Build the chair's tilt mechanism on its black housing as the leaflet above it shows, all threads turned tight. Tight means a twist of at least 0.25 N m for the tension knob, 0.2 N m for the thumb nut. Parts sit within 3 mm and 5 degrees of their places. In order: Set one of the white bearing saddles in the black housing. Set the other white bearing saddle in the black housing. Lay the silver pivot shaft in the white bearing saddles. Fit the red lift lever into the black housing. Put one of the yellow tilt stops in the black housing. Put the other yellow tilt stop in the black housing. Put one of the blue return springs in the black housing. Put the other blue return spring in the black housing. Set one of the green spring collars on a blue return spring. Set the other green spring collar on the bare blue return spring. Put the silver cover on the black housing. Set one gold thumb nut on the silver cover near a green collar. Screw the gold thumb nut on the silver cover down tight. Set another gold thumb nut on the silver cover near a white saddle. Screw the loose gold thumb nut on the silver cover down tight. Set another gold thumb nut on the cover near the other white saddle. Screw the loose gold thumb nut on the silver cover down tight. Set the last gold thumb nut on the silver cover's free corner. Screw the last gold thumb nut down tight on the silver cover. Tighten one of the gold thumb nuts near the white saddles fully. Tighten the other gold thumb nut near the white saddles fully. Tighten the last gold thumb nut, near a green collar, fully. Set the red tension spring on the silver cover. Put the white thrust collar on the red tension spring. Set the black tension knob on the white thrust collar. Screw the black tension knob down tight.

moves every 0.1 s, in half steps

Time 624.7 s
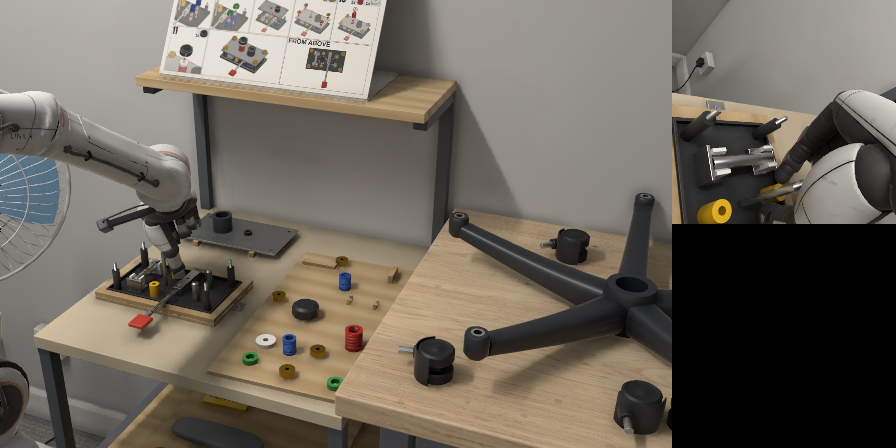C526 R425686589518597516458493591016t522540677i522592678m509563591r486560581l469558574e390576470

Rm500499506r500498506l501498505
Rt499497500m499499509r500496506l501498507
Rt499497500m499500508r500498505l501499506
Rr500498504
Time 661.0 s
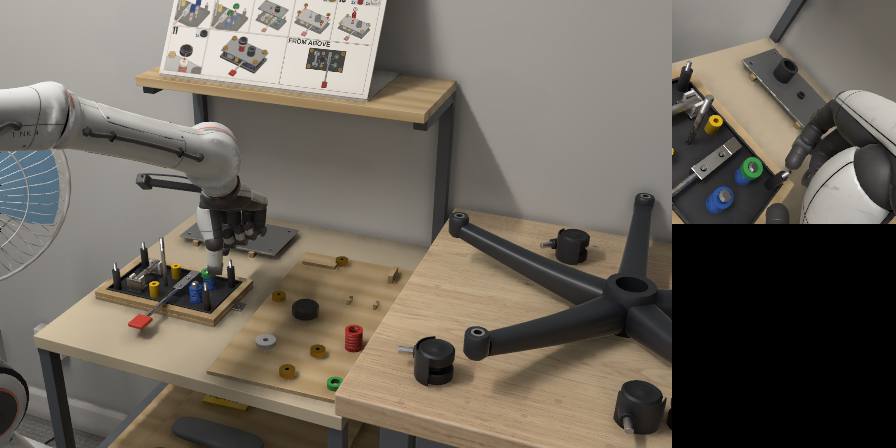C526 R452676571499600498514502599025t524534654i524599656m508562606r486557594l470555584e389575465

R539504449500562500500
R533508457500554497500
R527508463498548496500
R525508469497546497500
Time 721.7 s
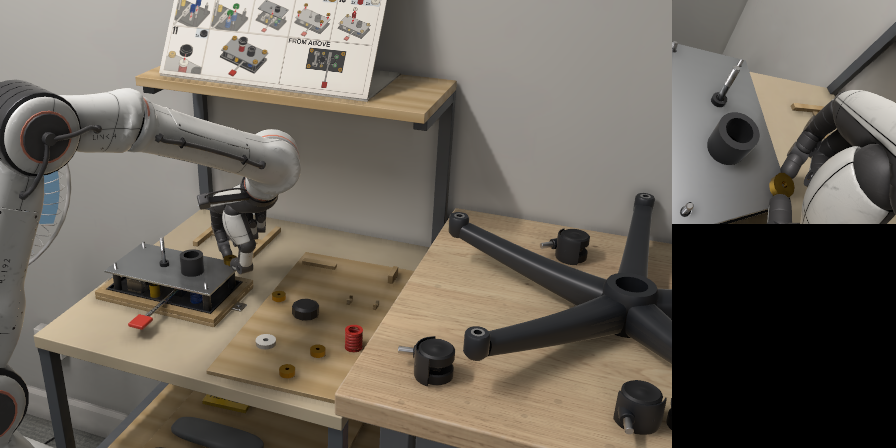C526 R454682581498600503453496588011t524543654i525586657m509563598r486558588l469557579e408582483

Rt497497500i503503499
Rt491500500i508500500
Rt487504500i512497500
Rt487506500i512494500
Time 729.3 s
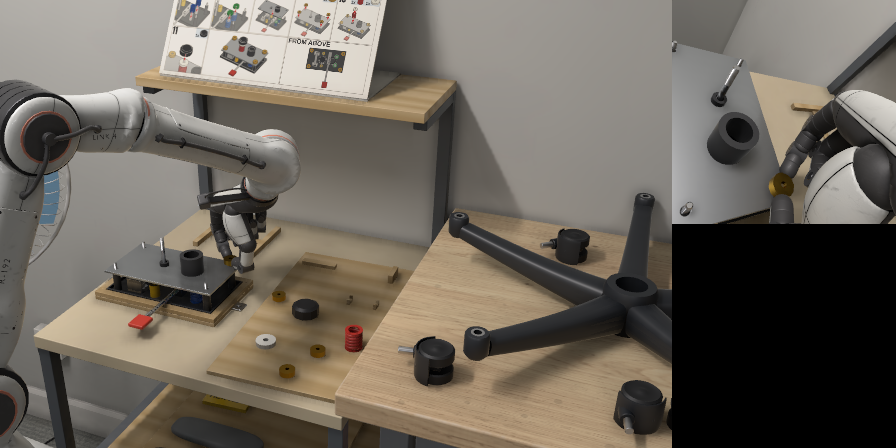C526 R454682581498600504453496588009t523544654i526585657m509563598r486558588l469557579e408582483

Rt502496500i499505500
Rt500496500i500504500
Rt495498500i505502500
Rt489501500i510498500
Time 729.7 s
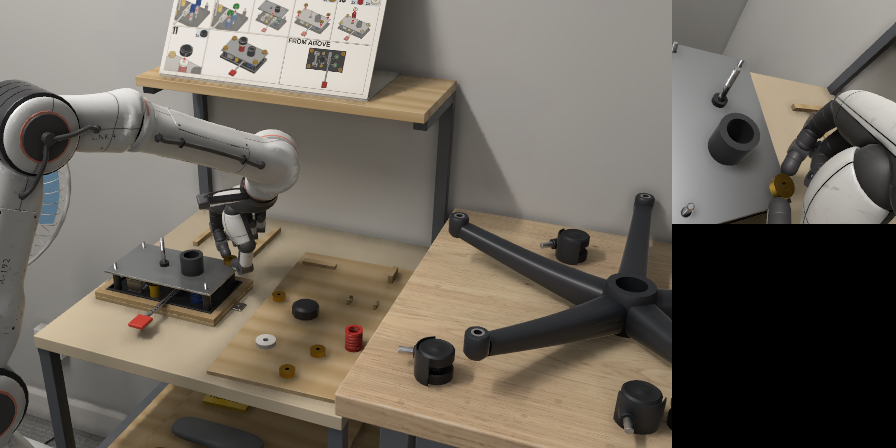C526 R454682581498600504453496588015t523540654i527589657m509563598r486558588l469557579e408581483

Rt486505500i513495500
Rt490506500i510494500
Rt496506500i503494499
Rt502507499i498493498
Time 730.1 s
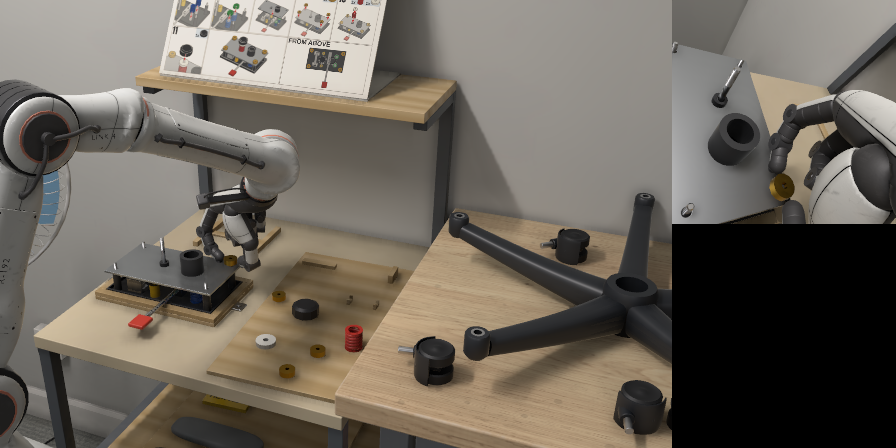C526 R454682581498600504453496588006t509546654i541583657m509563598r486558588l469557579e408581483

Rt505508499i495493498
Rt505505499
Rt505503499i496496498
Rt506503499i496496498
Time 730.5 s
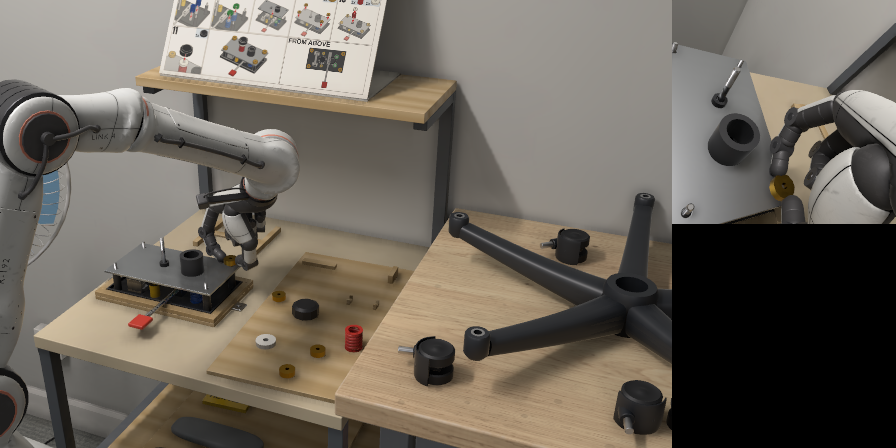C526 R454682581498600504453496588001t512549654i538581657m509563598r486558588l469557579e408581483

Rt507502499i495497498
Rt508502498i495497497
Rt509503498i494497497
Rt509503498i494496497
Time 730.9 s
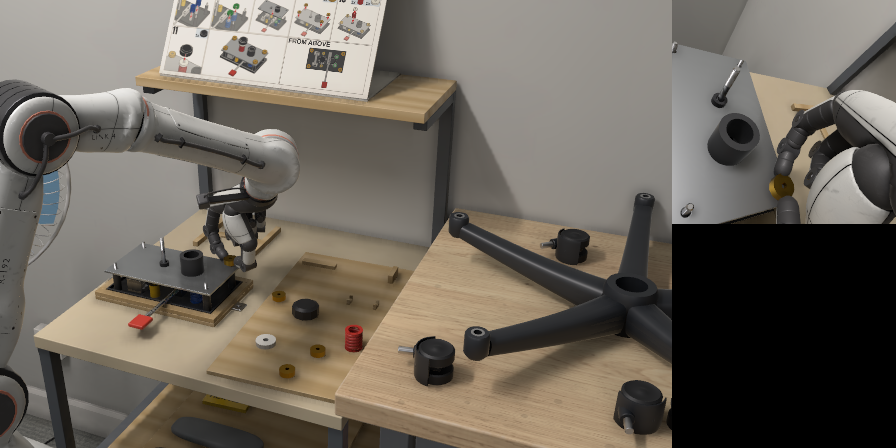C526 R454682581498600504453496588007t517546654i532584657m509563598r486558588l469557579e408581483

Rt509504498i495496498
Ri496495498
Rt504505498
Rt502501499i499499499
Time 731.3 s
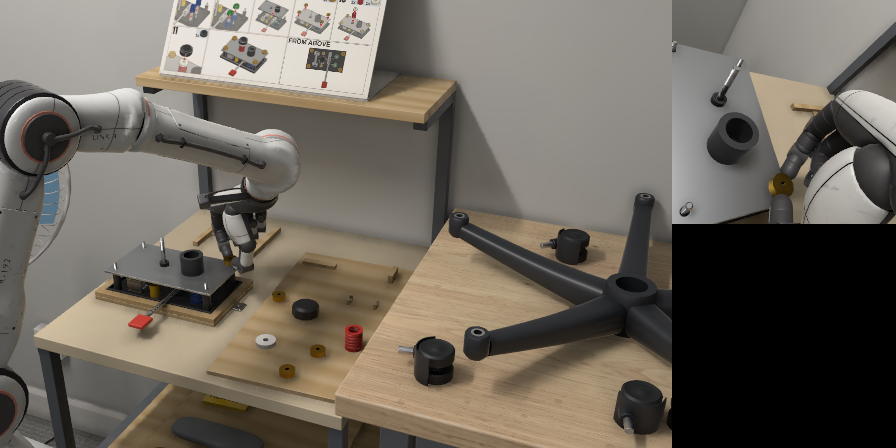C526 R454682581498600504453496588009t523544654i525585657m509563598r486558588l469557579e408582483

Rt501497499i500504499
Rt501495500i500505500
hold
hold
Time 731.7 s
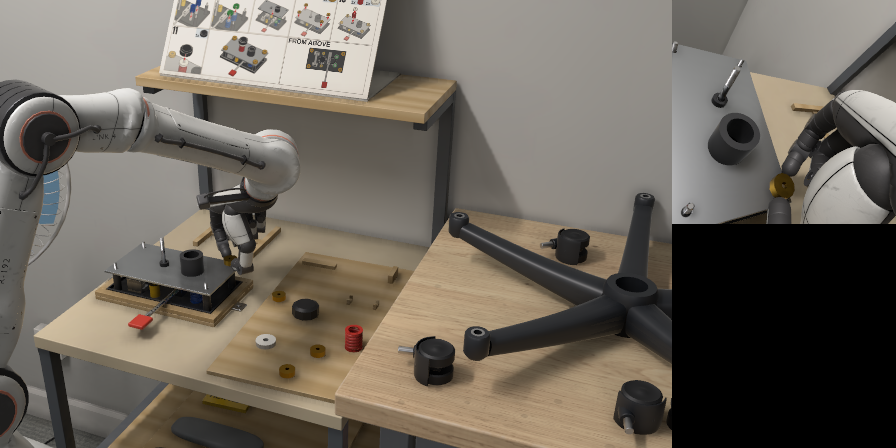C526 R454682581498600504453496588016t524539654i525590657m509563598r486558588l469557579e408581483

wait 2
Rt500501500m500500501
Rt500502500i499502500m500499506r500500503l500500502
Rm500499507l501498504
Rm500500503r500500503l501498504
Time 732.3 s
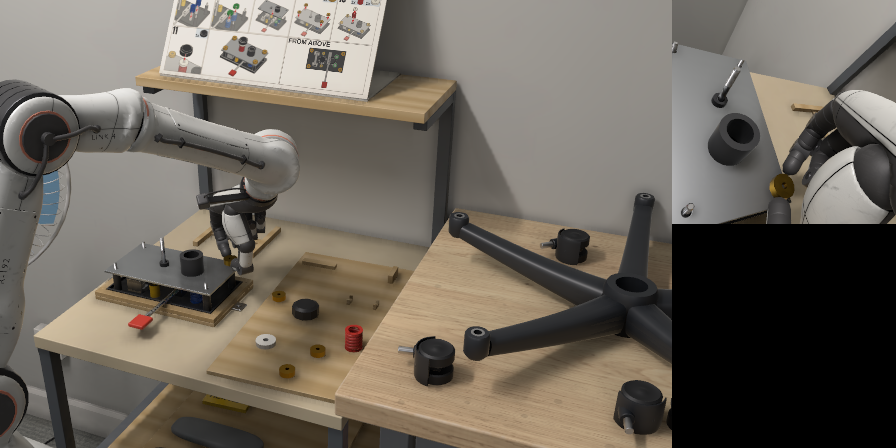C526 R454682581498600504453496588016t524540654i524592657m509562604r486558591l469555583e408581483

R500500497t500501500m500500502r500500503l501500502
R498500496r500499502l500500502
hold
Rr500499501
R498500499
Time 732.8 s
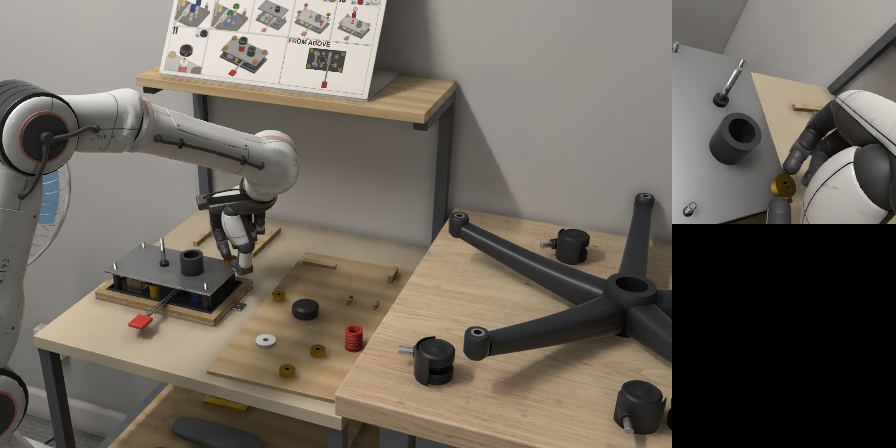C526 R454682581498600504453496588015t524541654i524592657m509562605r486557593l469555585e408581483

hold
hold
hold
Rt501505500i501494499
hold
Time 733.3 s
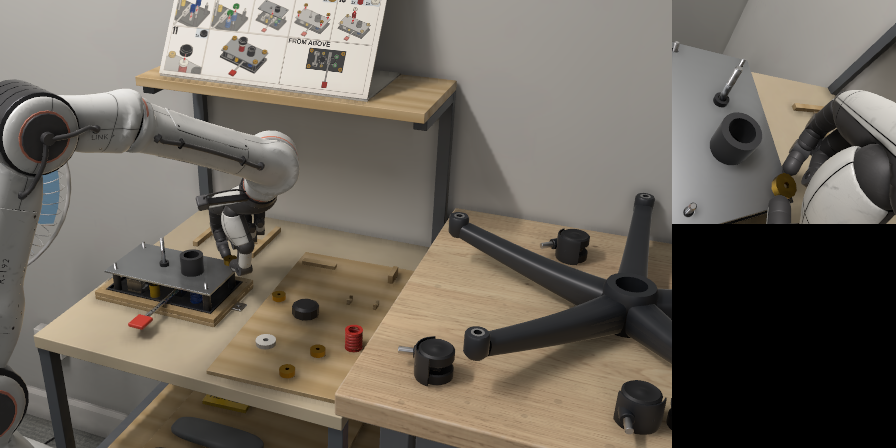C526 R454682581498600504453496588011t524543655i525589656m509562605r486557594l469555585e408581483

Rt500499500i501495500
Rt500499500i499500500
R498498499t500501499i500498499m500500499r500500499l501501498
Rt501505498i501497498m500499495r500500496l501501496
hold
Rt500505499i500496499m500500495r500500496l501501496
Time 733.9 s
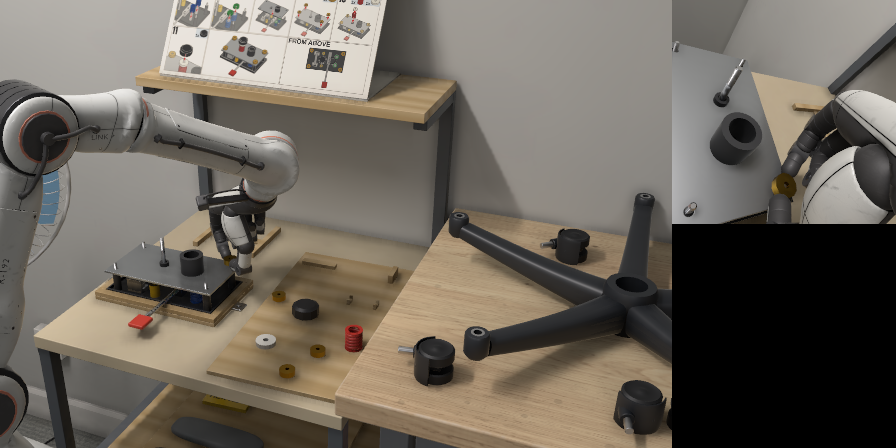C526 R454682581498600504453496588010t525543654i525587656m509561601r486557590l470556582e408581483

Ri500496499m500500495r500500496l501501496
Rr500500496
Rm500500496r499501496l500501497
Rm500500496r499501496l500501497
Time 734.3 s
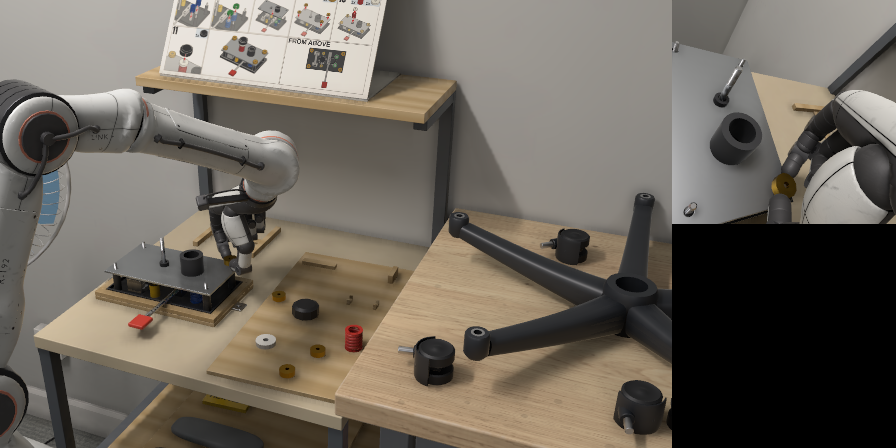C526 R454682581498600504453496588009t524544655i525587656m509562596r486557586l470557577e408581483

hold
Rm500500496r500501496l500501497
hold
Rm500501497r500502498l500501498
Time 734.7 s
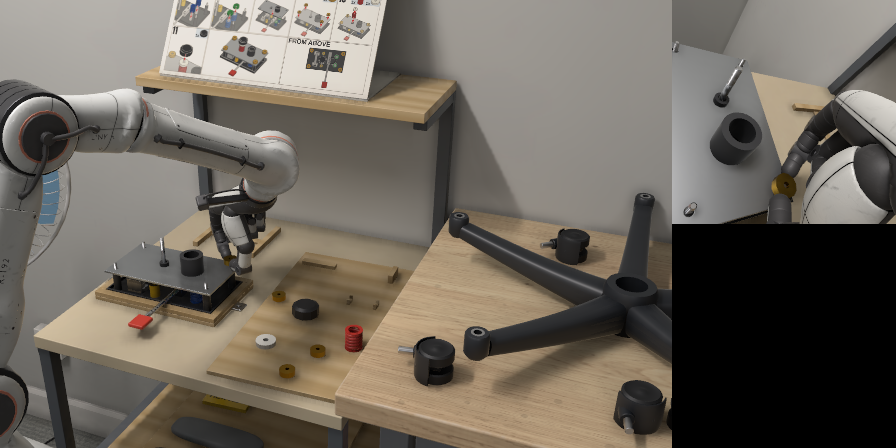C526 R454682581498600504453496588009t524544655i525587656m509562591r486558581l469559573e408581483

hold
Rm500502499r499502499
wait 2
Rt500502499i500498499m500499502r500499502l500500501
Rt500496500i500504500m500499503r500499503l500499502
Rt498495500i501505500m500499504r500499504l501499503
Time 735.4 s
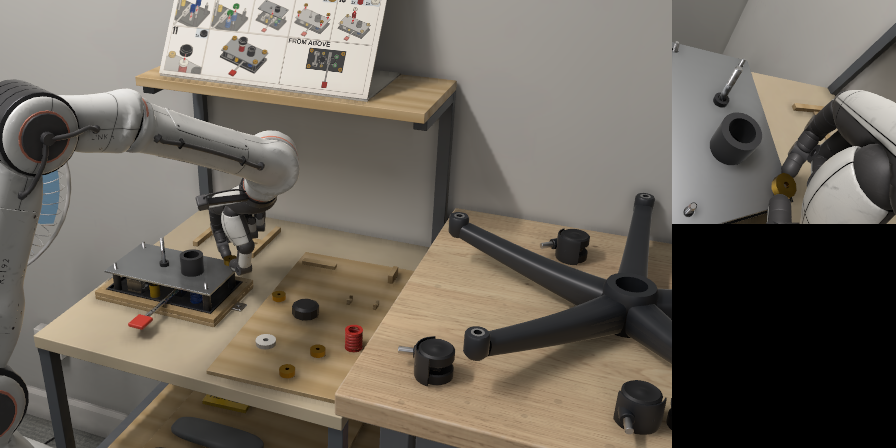C526 R454682581498600504453496588011t524543655i525588656m509563591r486559582l468559574e408581483

Rt494497500i506503500m500500504l501499503
Rt488501500i511499500r500500503
Rt486505500i513495500m500500502l501500502
Rt490507500i510494500m500500502r500500502
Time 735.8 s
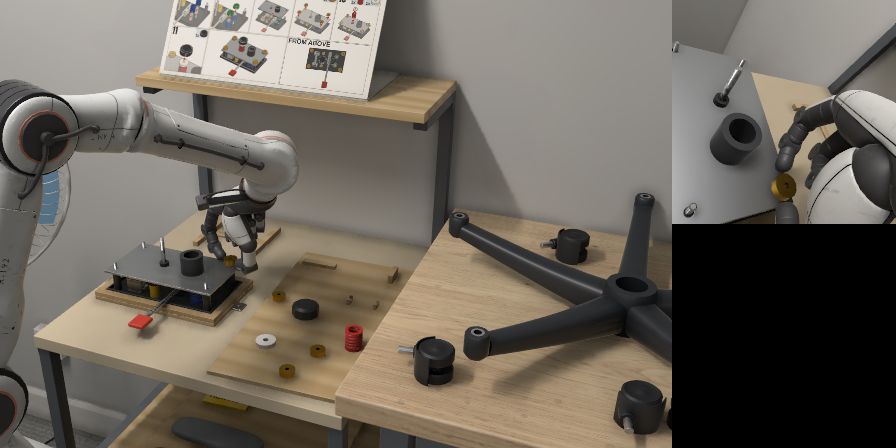C526 R454682581498600504453496588013t512542655i537589657m509563595r486559585l469558577e408581483

Rt497507500i504494500m500500502l501500501
Rt503507499i498493498m500500502r500499502l500500501
Rt505508499i495492498
Rt505505499
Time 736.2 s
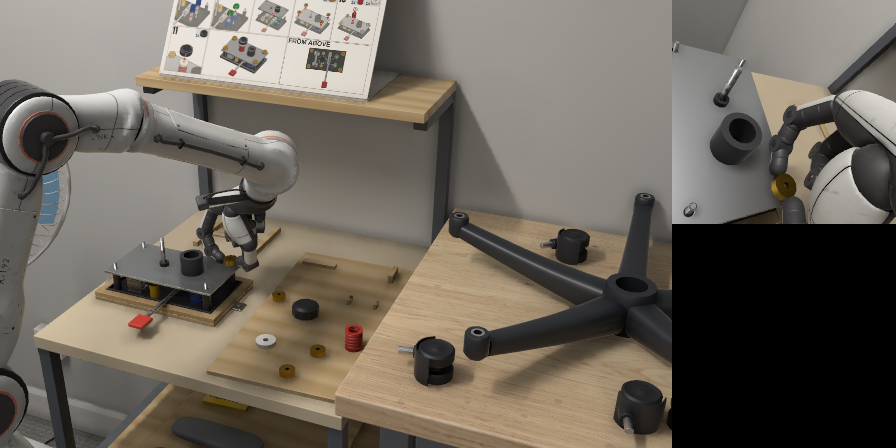C526 R454682581498600504453496588001t510549654i539581656m509563597r486558588l469558579e408581483

Rt505503499i497497499m500500501l501500501
Rt506502498i496497498
Rt507502499i495498498r500500501
Rt508502499i494498498
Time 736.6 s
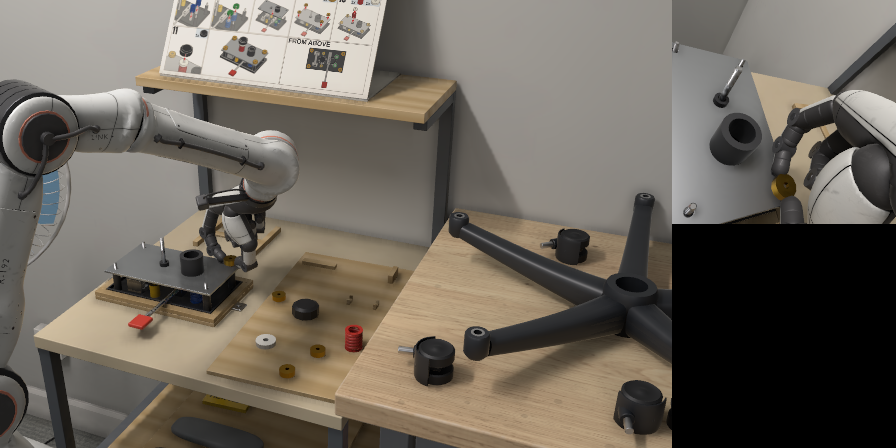C526 R454682581498600504453496588004t513548655i536582656m509563598r486558588l469558579e408581483

Rt509502498i494498498
Rt510503498i494497498
Rt509504498i495496498
Rt507505498i496496498m500500501
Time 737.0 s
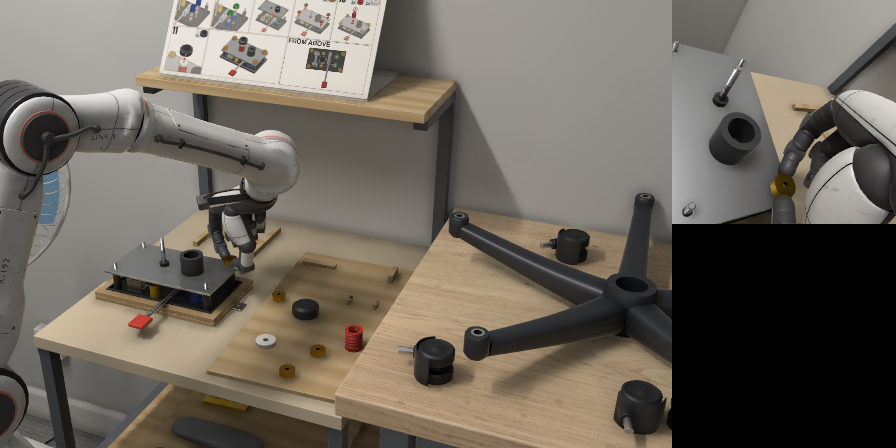C526 R454682581498600504453496588009t521544655i527586657m509563598r486558589l469558580e408581483

Rt503499500i497501500
Rt502496500i499504500
Rt501495500i500505500
Rt497497500i504503500
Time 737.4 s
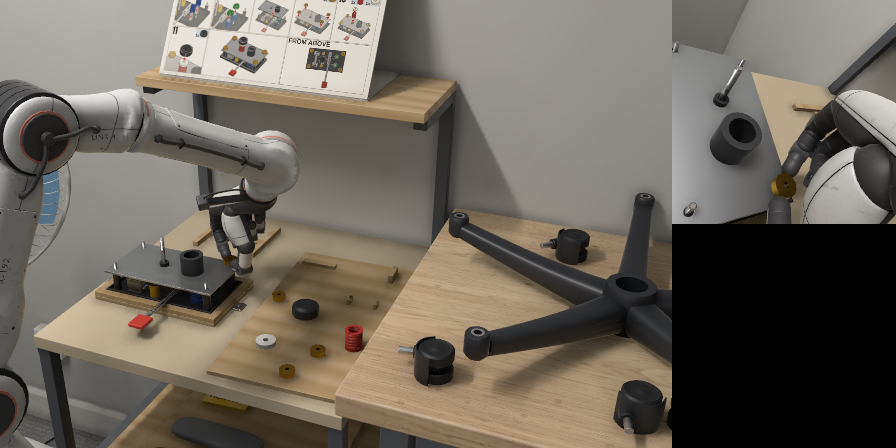C526 R454682581498600504453496588014t524541655i525590657m509563599r486558589l469558580e408581483

Rt490500500i509500500
Rt486504500i513496500
Rt487506499i512494499
Rt494506499i506494499
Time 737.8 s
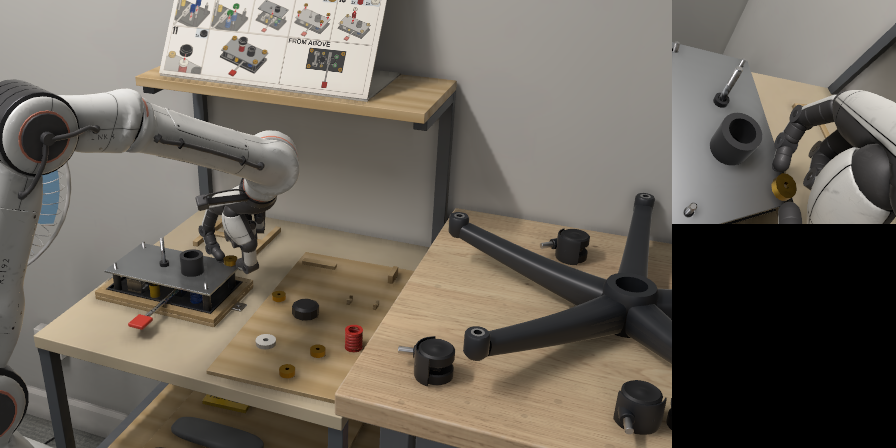C526 R454682581498600504453496588010t510543655i539587657m509563599r486558589l469558580e408581483

Rt501507499i500494499l500500501
Rt505508499i496493498
Rt506506500i496494499
Ri496496499
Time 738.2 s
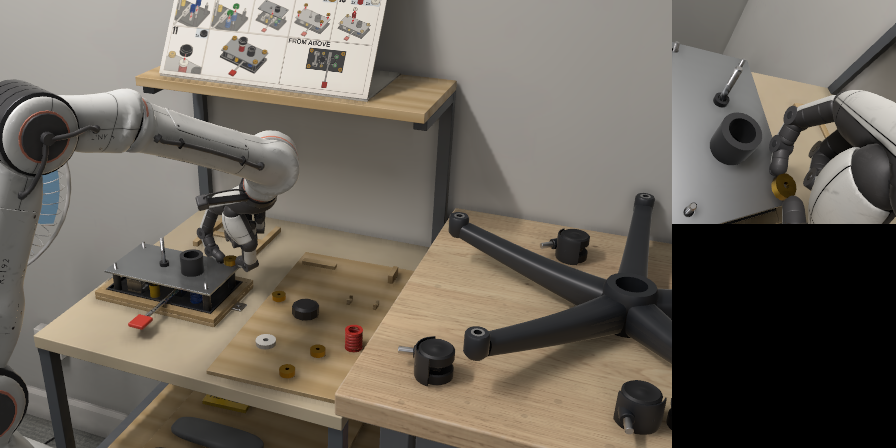C526 R454682581498600504453496588001t510549654i539581656m509563599r486558589l469558580e408581483

Rt505503499i496497498
Rt506502498i495497497
Rt508502498i495497497
Rt509502498i494497498
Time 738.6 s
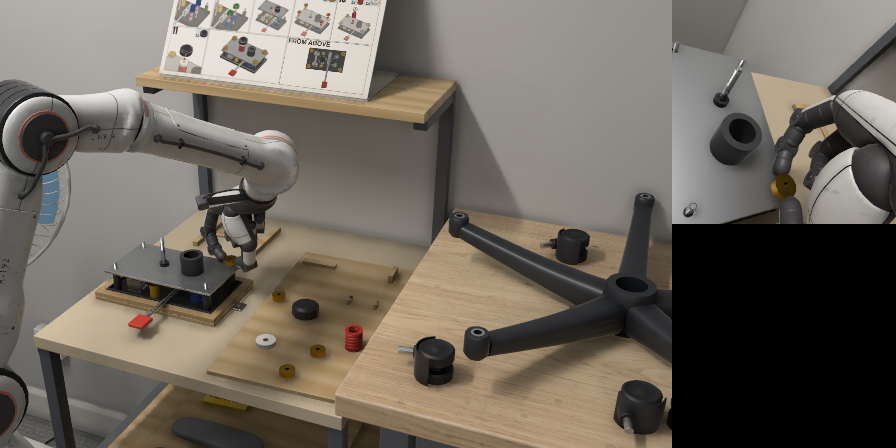C526 R454682581498600504453496588005t514547655i534584656m509563599r486558589l469558580e408581483

Rt509503498i494497498
Rt508504498i494497498
Rt508504498i496496498
Rt504499500i497501500
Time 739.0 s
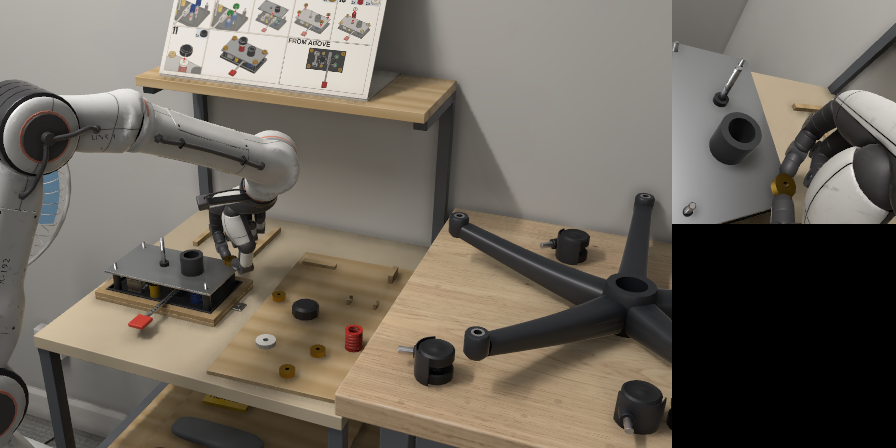C526 R454682581498600504453496588008t522545654i526586656m509563599r486558589l469558580e408581483

Rt502497500i499503500
Rt501495500i500505500
Rt499496500i502504500
Rt493498500i507501500
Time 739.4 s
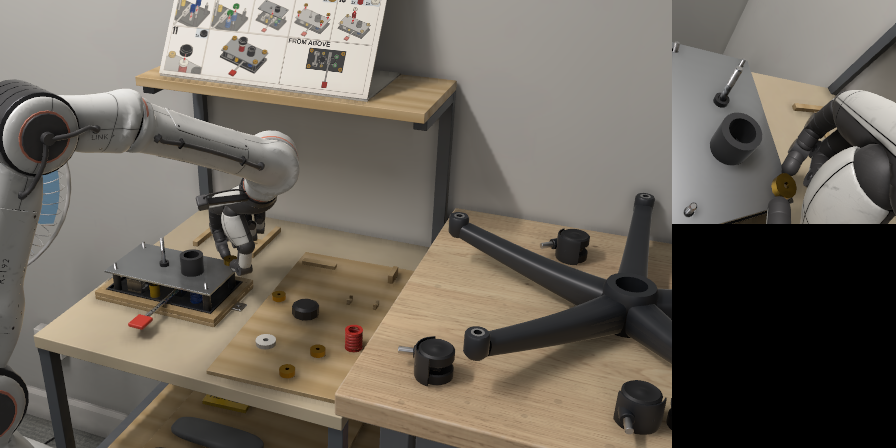C526 R454682581498600504453496588015t524540654i526590657m509563599r486558589l469558580e408581483

Rt487502500i512497500
Rt486506500i513495500
Rt491507500i508494500
Rt498507500i502494499
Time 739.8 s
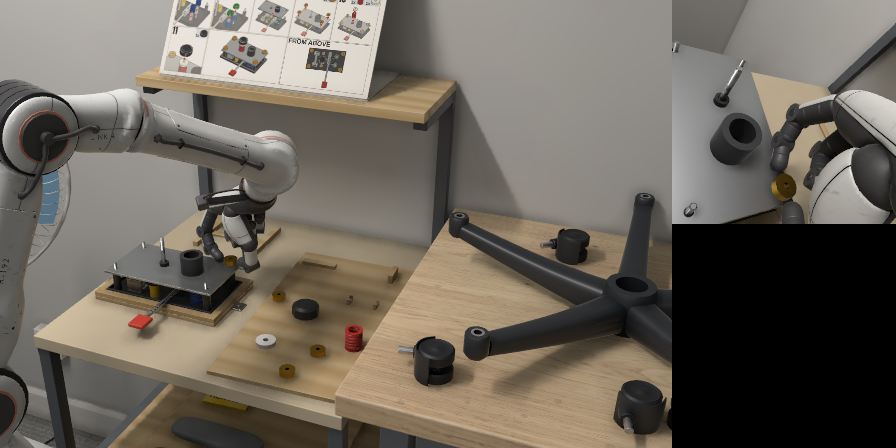C526 R454682581498600504453496588008t508545655i541586657m509563599r486558589l469558580e408581483

Rt503507499i496493498
Rt505507499i495493498
Rt505504499
Rt505503499i497497499
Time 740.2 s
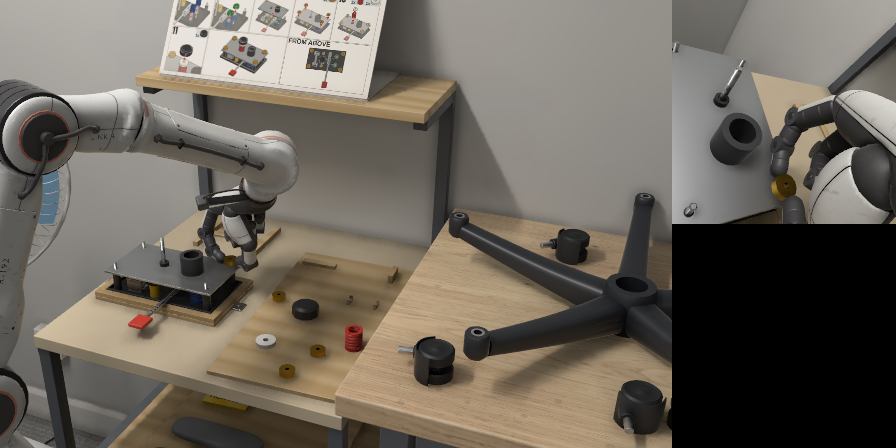C526 R454682581498600504453496588001t510550655i538581656m509563599r486558589l469558580e408581483

Rt506502499i496497498
Rt507502499i495498498
Rt508502498i494498498
Rt509502498i494498498
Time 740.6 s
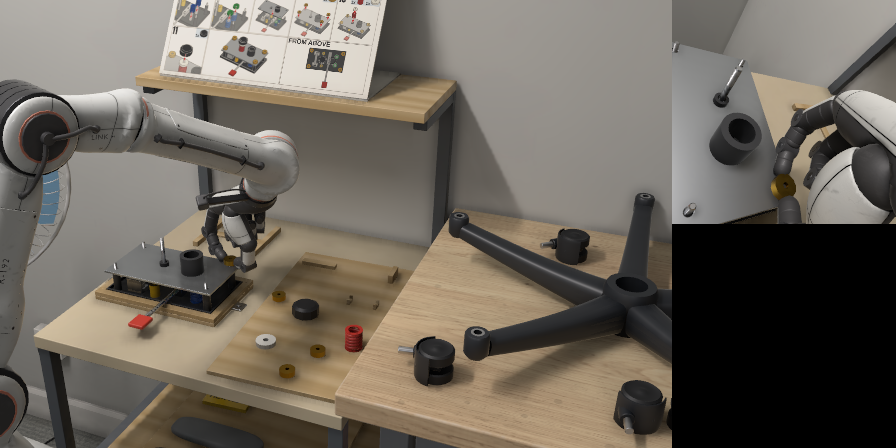C526 R454682581498600504453496588005t515547655i533584657m509563599r486558589l469558580e408581483

Rt509503498i495497498
Rt508504498i496497498
Ri497496498
Rt503498500i498502500
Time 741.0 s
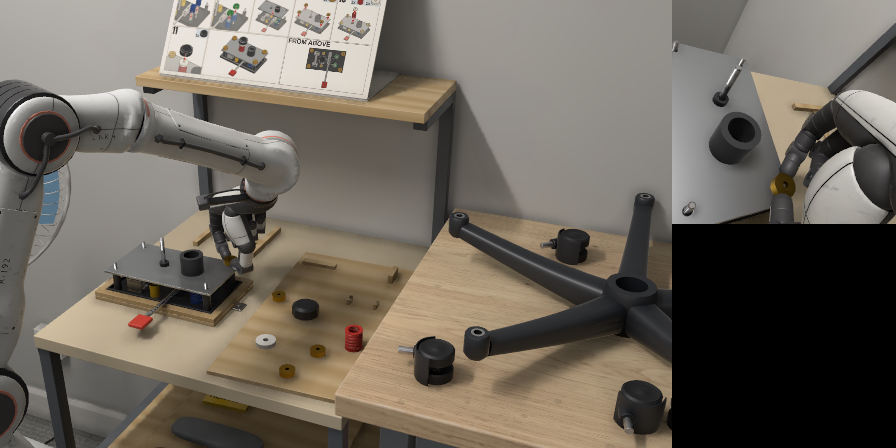C526 R454682581498600504453496588008t523545655i526585657m509563599r486558589l469558580e408581483

Rt502495500i499505500
Rt500495500i500505500
Rt495497500i504503500
Rt489501500i510499500
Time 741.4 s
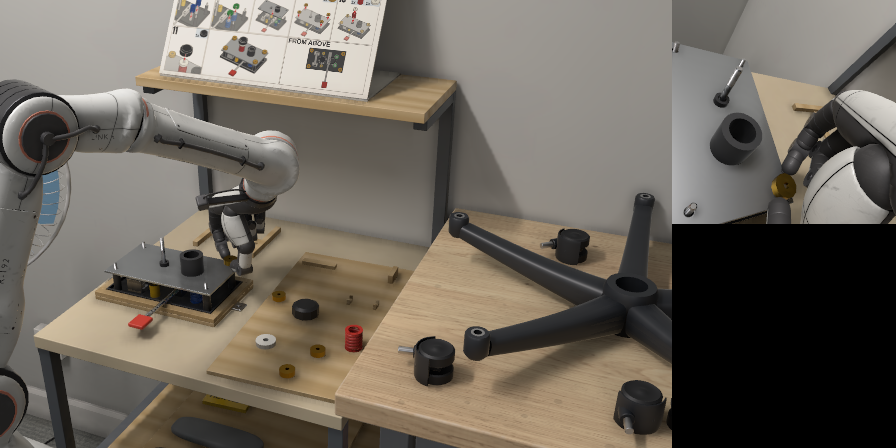C526 R454682581498600504453496588015t523540655i527591657m509563599r486558589l469558580e408581483

Rt486504500i513496500
Rt488506500i511494500
Rt495506499i505494499
Rt502507499i499493498
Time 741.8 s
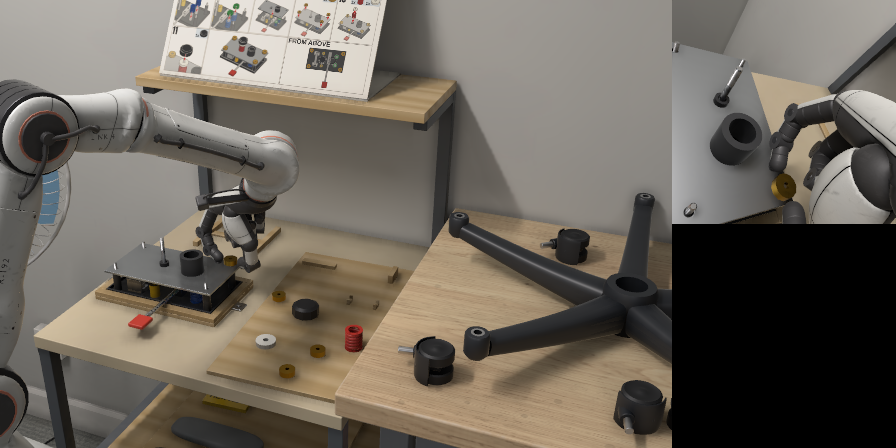C526 R454682581498600504453496588007t508546655i541585656m509563599r486558589l469558580e408581483

Rt505508499i495493498
Rt506505500
Ri497497499
Rt505502499i496497499
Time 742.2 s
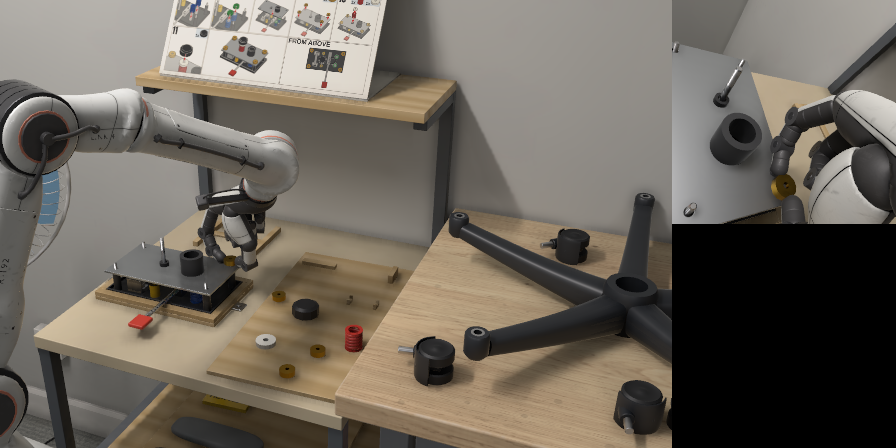C526 R454682581498600504453496588001t511550655i538581656m509563599r486558589l469558580e408581483

Rt506502498i495498498
Rt508502498i495498498
Rt509502498i495498498
Rt509503498i495498498
